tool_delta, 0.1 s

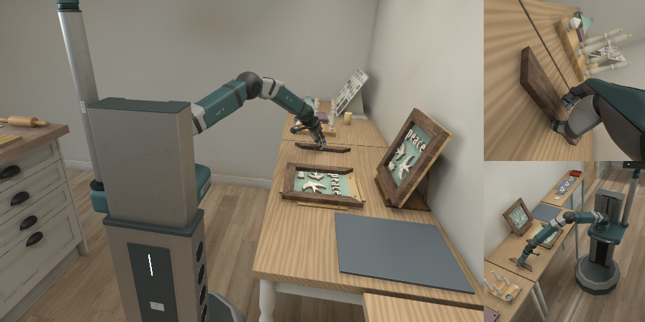R 392 554 1360, 42 89 -16, 36 -1 93, 32, tips 16 25 124, 23 71 125, 6 73 125. Base. Camera 1432, 0 42 91, 100 -1 0

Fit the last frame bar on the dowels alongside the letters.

R495499491500500500485t503533487i499484496m500479492 B500500500
